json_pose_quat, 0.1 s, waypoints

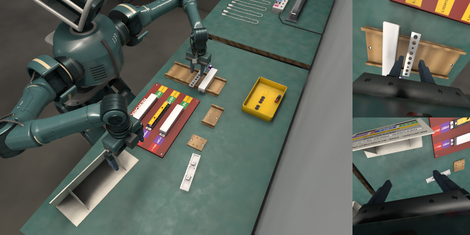R 459 -269 995, 0 0 -100, 0 100 0, 110. L 357 325 823, -1 0 -100, -100 -9 1, 40. Base. Camera 810 -506 1682, -35 50 -79, 83 56 -1
{"right": {"position": [0.459, -0.269, 0.995], "rotation": [0.000, 0.000, -1.000, 0.000], "gripper": 0.110}, "left": {"position": [0.357, 0.325, 0.823], "rotation": [0.004, 0.739, -0.674, -0.001], "gripper": 0.040}, "base": [0.000, 0.000, 0.000]}

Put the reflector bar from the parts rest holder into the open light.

{"right": {"position": [0.459, -0.268, 0.994]}, "left": {"position": [0.358, 0.333, 0.810], "rotation": [0.001, 0.737, -0.675, -0.002]}}
